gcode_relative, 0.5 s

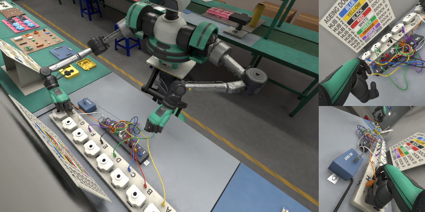R 612 -270 41, 17 14 -98, 11 98 16, 14, tips 17 26 107, 17 68 108, 6 44 74, -10 40 66, -21 39 60. L 480 226 144, 1 1 -100, -98 20 -1, 14, tips 18 -26 106, 17 -67 108, 6 -43 74, -10 -40 66, -21 -39 59. Base. Camera 859 465 796, -57 -34 -74, -57 82 6

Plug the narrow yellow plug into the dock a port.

T1 G91 G1 X11.0 Y-1.2 Z55.5 A0.0 B0.0 C0.0 S13.5
T2 G91 G1 X0.0 Y0.0 Z0.0 A0.0 B0.0 C0.0 S13.9
